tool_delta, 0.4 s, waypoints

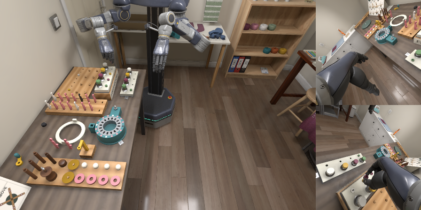R -300 605 983, 0 100 0, 48 1 -87, 3, tips 15 34 125, 16 59 125, 7 45 62, -10 43 55, -22 42 51. L 6 531 831, 0 100 0, 27 0 96, 96, tips 15 12 123, 21 -106 124, 4 -106 125, -13 -107 122, -28 -104 102. Base. Camera 1629, 1 72 69, 100 -1 0

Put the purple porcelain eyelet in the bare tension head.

R570599512499500491497t502513496i502488496m500500500r500500500l500500500 L499500500500500500500
